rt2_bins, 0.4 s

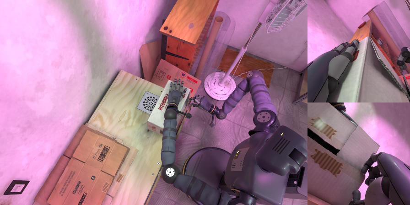R 458 -283 863, 92 2 -38, 38 1 92, 23, tips 17 24 106, 16 79 109, 6 43 74, -10 40 66, -21 39 60. L 546 -245 936, 9 -44 -89, -21 87 -45, 29, tips 56 -104 74, 26 -144 97, 5 -153 102, -18 -145 97, -40 -123 83. Base. Camera 438 310 2161, 17 -34 -93, -89 -45 0

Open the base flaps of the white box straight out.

0 129 128 142 128 117 127 204 128 127 128 125 144 135 128 128 127 128 128 128 128 128 127 128 128 128 128 128 128 169 127 128 128 128 128 128 128 128 128 128 128 128 128 128 130 128 128 128
